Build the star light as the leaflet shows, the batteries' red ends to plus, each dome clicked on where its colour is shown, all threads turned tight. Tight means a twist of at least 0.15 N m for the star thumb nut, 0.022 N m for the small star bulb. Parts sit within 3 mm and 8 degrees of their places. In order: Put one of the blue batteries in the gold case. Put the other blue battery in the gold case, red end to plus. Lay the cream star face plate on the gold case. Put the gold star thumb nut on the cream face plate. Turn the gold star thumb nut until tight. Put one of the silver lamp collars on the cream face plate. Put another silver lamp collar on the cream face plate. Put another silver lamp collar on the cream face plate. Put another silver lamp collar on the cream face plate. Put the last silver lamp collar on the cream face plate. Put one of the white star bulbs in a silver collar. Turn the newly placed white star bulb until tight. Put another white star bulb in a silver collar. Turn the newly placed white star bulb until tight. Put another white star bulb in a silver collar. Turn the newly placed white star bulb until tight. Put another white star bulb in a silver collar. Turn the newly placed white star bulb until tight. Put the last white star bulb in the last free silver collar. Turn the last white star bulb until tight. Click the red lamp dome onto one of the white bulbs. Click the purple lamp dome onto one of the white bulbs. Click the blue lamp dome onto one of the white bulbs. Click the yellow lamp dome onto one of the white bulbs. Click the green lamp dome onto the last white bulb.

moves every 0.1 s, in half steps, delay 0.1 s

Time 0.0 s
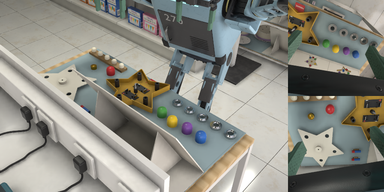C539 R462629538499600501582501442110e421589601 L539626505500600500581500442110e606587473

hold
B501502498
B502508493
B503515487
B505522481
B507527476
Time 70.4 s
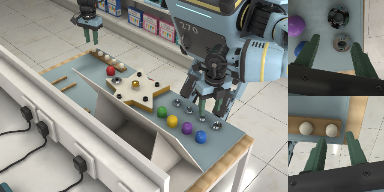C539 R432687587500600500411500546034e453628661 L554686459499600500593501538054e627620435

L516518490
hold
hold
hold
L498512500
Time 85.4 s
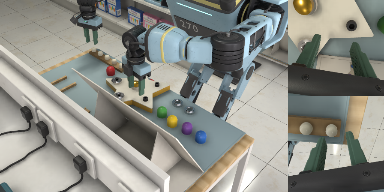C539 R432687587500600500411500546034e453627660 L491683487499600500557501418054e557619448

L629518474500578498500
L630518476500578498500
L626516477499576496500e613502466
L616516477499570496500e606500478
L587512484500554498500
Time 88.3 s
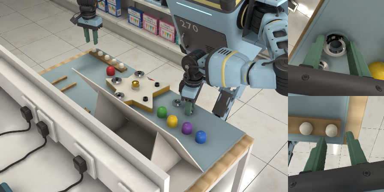C539 R432687587500600500411500546034e453627660 L538700478500600500461500408039e597628433

L469454534e452470505
L441452563502502500500e409472515
L420462582e378480530
L412476590e370488542
L412484590
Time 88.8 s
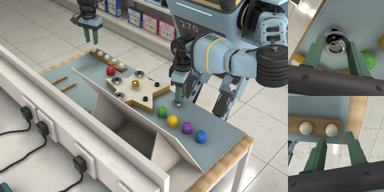C539 R432687587500600500411500546034e453627660 L524689492501600500461500408039e573621439

L421486584
L441488565
L464492539
L483498516
L495500503
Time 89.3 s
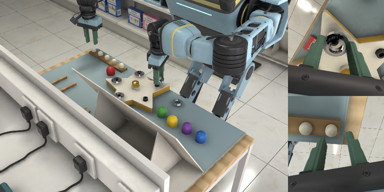C539 R432687587500600500411500546034e453627660 L508686509500600500461500408039e555621449

hold
L500500500
L500502500
L500510500
L500520500
L500526500
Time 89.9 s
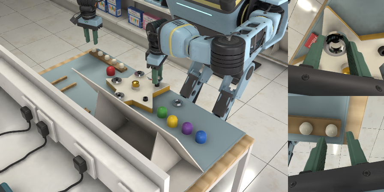C539 R432687587500600500411500546034e453627660 L508687509500600500461500408039e555622449

L500526500
L500522500e498504500
L500518500
hold
hold
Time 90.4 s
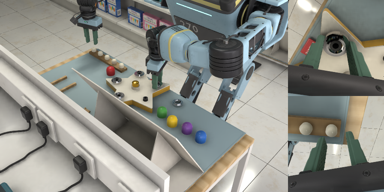C539 R432687587500600500411500546034e453627660 L508693509500600500461500408039e554624449

L500502500500502500500
hold
hold
L500502500500500500512
hold
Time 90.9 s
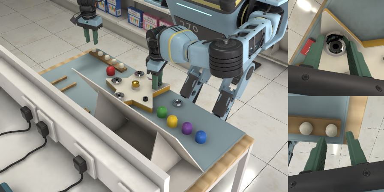C539 R432687587500600500411500546034e453627660 L508693509500600500460500408046e554624450

hold
hold
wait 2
L502484500500506500500
L506468492500518500500
L531466466500542500500
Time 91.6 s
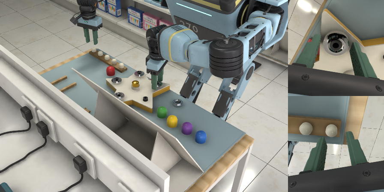C539 R432687587500600500411500546034e453627660 L509690508500600500454500411051e555623449

L559476437500566500500
L576494419500578500500
L576510421500578500503e606498453
L558514441500560498500
L535508463498538499500
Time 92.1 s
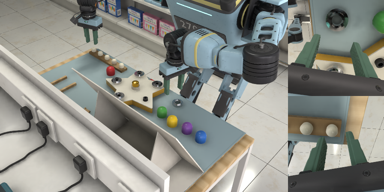C539 R432687587500600500411500546034e453627660 L526689491499600501411500455054e579621437

L516506482498518499500
L504500493500506500500
hold
hold
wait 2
L499512502
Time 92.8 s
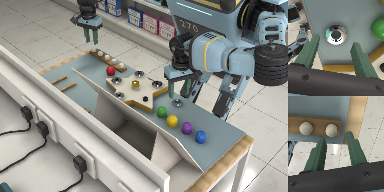C539 R432687587500600500411500546034e453627660 L528689488500600500407500462054e582621436

L499526502
L499540502
L499548502
L500540500
L500526500
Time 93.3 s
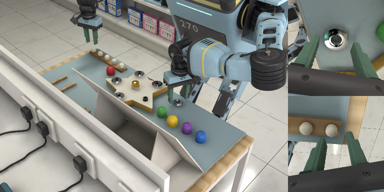C539 R432687587500600500411500546034e453627660 L527698489500600500407500462054e581627436

L500512500
hold
L500500500
hold
L500500500500500500479
hold
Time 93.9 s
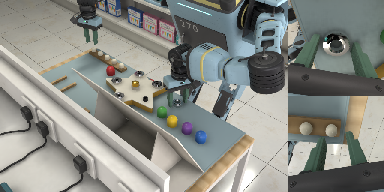C539 R432687587500600500411500546034e453627660 L527700489500600500407500462048e581628436

hold
hold
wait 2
L500488500
L496472499
L472458496
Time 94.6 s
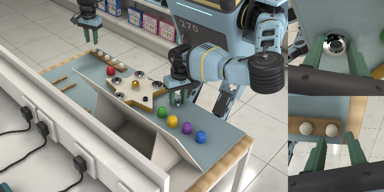C539 R432687587500600500411500546034e453627660 L527699489500600500407500462039e581627436

L448452496e464466512
L421458494
L402468492
L402478492500502500500
L414484491
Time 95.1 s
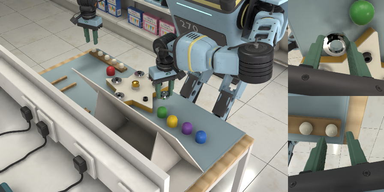C539 R432687587500600500411500546034e453627660 L509688487500600500407501462039e567622442

L437490494
L462494496
L483496498
hold
L500500500
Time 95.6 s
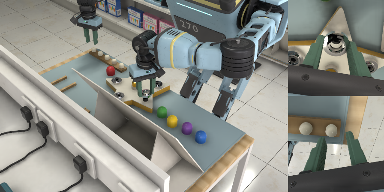C539 R432687587500600500411500546034e453627660 L496686486500600500407500463039e561622445

hold
L500502500
L499510502
L497520505
L497526505
L499526502e495506503
